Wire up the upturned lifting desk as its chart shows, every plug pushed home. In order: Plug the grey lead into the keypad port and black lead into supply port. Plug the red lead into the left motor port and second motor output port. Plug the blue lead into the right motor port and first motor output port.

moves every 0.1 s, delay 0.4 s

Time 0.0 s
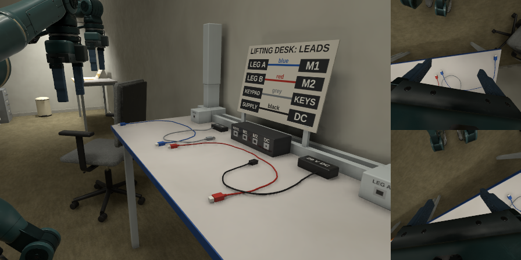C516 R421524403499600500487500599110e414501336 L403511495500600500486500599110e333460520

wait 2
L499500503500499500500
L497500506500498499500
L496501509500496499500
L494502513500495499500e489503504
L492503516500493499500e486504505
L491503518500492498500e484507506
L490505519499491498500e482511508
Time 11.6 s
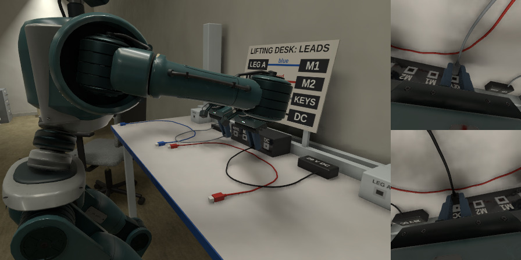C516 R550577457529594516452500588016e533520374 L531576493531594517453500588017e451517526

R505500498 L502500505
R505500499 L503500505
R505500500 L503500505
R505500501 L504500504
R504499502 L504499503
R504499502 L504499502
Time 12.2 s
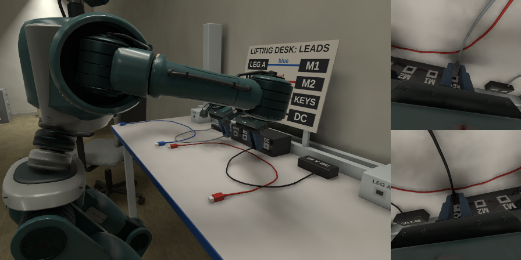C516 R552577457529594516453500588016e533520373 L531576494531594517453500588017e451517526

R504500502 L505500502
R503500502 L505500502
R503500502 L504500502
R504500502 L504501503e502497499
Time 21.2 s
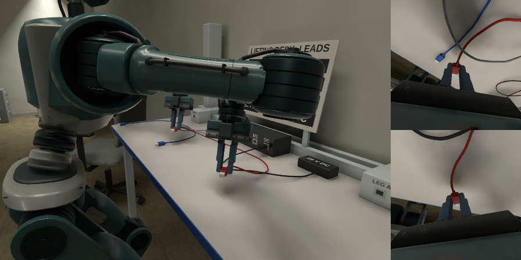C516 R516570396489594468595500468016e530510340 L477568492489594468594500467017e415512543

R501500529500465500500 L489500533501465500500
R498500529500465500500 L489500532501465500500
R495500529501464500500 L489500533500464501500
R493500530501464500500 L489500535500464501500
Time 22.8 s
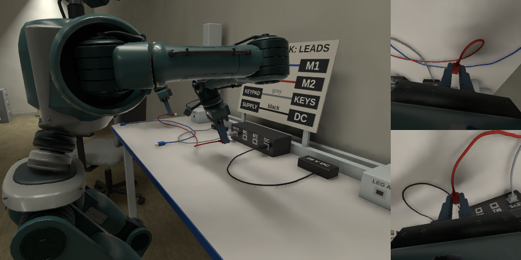C516 R524569453533594507477501597016e534502382 L469567556534594507477501597017e376506539

R509512504 L509513505
R503504500
hold
hold
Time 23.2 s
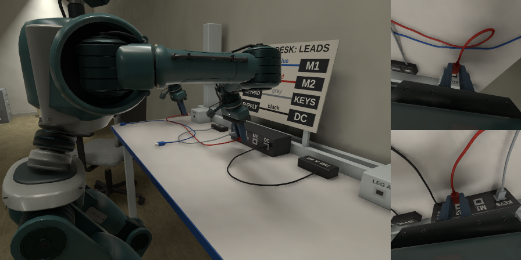C516 R541574469530594514455501589016e532506388 L485573573530594515455500589017e395510543

R500500500500500501500
R502500500 L501500502
R505501500500499501500 L503500504499499500500
R505501500 L504500504
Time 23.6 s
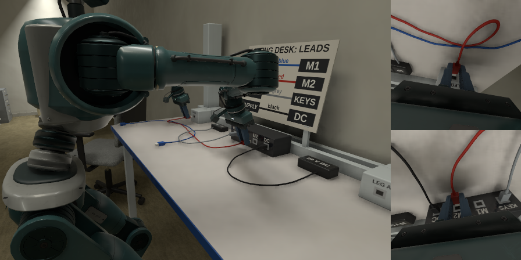C516 R543578470530594515453500588016e532508389 L487576574530594517453500588017e398511544

R505501500500500501500 L504500503
R505500501 L504500503
R505500502 L504500503
R505500503 L504500503
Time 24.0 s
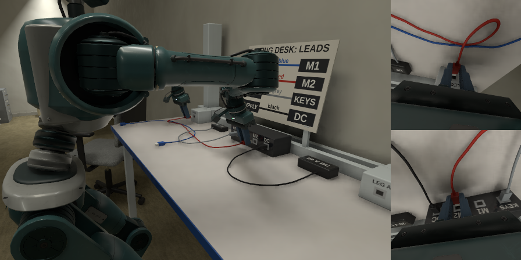C516 R544578470529595516452500588016e532509389 L487576575530594516452500588017e399512544

R505500503 L505500502
R505500502 L505500502
R505500502 L504500503
R505500503 L504500503
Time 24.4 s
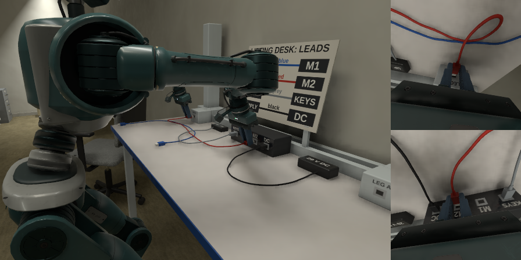C516 R547578471528595516452499588016e532509389 L489576576530594516452501588017e401512544

R506500503 L506500503
R506500503 L507500503
R507500503 L507500503
R509500504 L508500503
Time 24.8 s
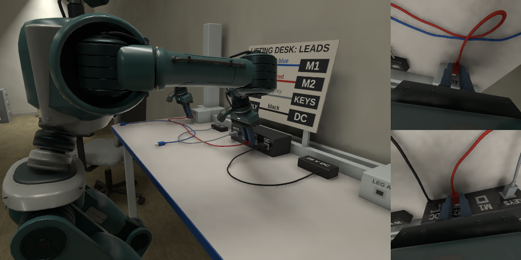C516 R549578472527595516452500588016e531509390 L491576577530594516452500588017e404512544

R510500505 L509500504
R509500504 L509500504501500498500
R508500504 L508500503
R507500503 L506500502
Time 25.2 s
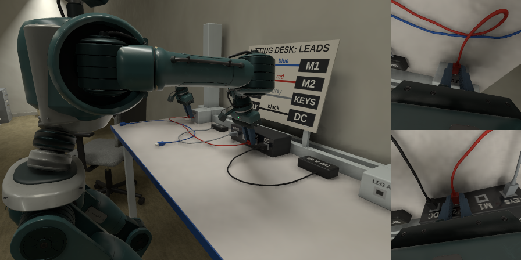C516 R549578472527595515452500588016e531510391 L492576578529594516452500588017e406513543

R505500502 L504500501
R503500501 L502500500
R501500500 L500500499
R500500500 L499500499
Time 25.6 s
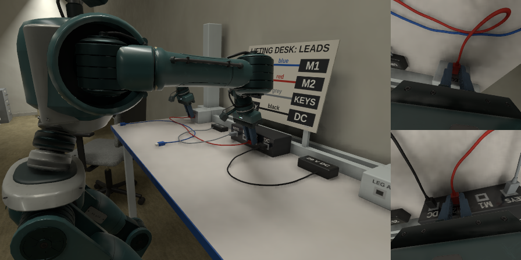C516 R550578473526595515452500588016e531510392 L493576579529595516452500588017e407513543

hold
hold
R500500499500500500518 L500499499500500500518
hold
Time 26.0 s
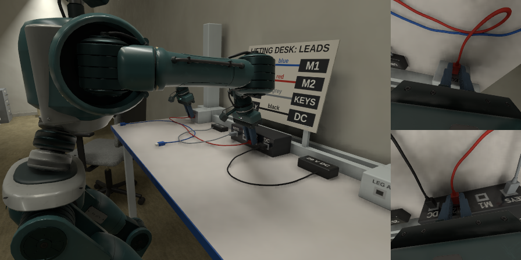C516 R550578473527595515452500588016e531509391 L493576579530594516452500588017e406513544

R500500500
hold
R499497500 L498498500
R494484498500502500500 L495486498499499500500
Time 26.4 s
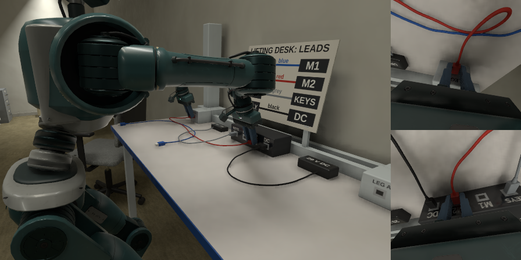C516 R550578473528595515452500588023e531509391 L493576578530594517452500588024e405513544

R487473498500507500500 L489475496499494500500
R477477500500519500500 L477477496500483500500
R469488503500530500500 L466487498500473501500
R468496505500534500500 L463496499499469501500
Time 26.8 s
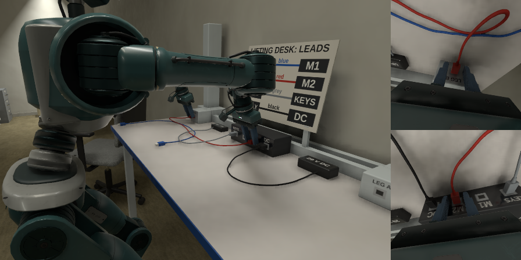C516 R550577473528595515453500588034e531509391 L492575578530594516451500587035e405513544

R468501506501535500500 L464501498499468501500
R468503505501535500500 L464503498500468501500
R467503505500535500500 L464503498500467501500
R467502505500535500500 L464502498500467500500
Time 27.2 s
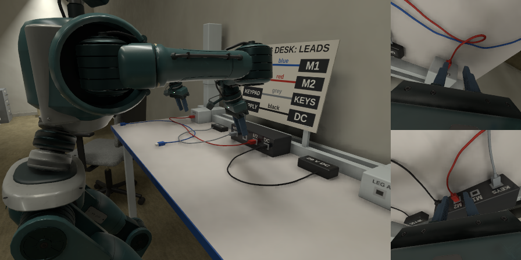C516 R539569473531595505483500599034e530504395 L481567577524594524428500569035e396509544

R466503506500535500500 L464502497499467500500
R466503506500535500500 L463502497499467501500
R466503506500535500500 L464502497500468501500
R466502506500534500500 L464502496500468501500
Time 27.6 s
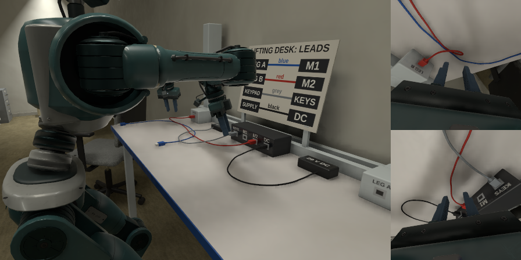C516 R525569475530595489535500594034e524506407 L465568576510594533404500527035e386508542

R465502506501534500500 L464502495499467501500
R465503506501534500500 L465502496499468500500
R466503507500535500500e485501513 L465502496500468500500
R465503508500536500500e486499512 L464503495500467501500
